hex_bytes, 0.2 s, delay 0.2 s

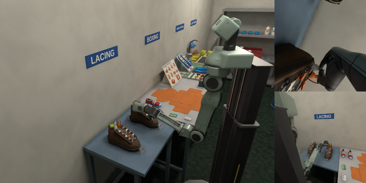R -10 826 1477, -3 20 98, -99 -11 -1, 0, tips 18 46 128, 24 68 132, 8 54 76, -13 51 67. Base. Camera 1002, -1 43 90, 100 1 0

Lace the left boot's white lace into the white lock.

7D08157F88088057D9FFF7A570A8BD7BE8F88E0800800800800800800800800800
